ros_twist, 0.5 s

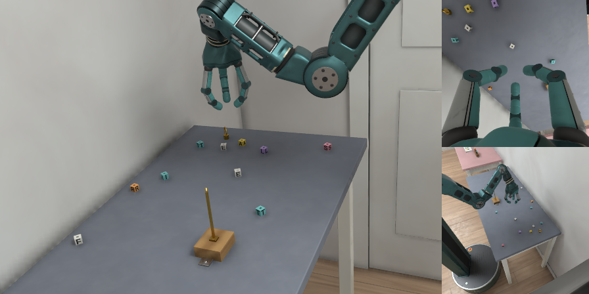R 483 138 217, 0 0 -100, -72 69 0, 34, tips 0 -26 153, 21 12 152, -21 12 152. Camera -310 957 644, 64 -63 -43, -73 -67 -12

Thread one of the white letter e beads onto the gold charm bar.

twist: {linear: {x: 0.009, y: -0.016, z: -0.149}, angular: {x: 0.01, y: 0.00, z: 0.02}}
gripper: {position: 0.034}
thumb: {thumb_x: 0.000, thumb_y: 0.000, thumb_z: 0.000}
index: {index_x: 0.000, index_y: 0.000, index_z: 0.000}
middle: {middle_x: 0.000, middle_y: 0.000, middle_z: 0.000}
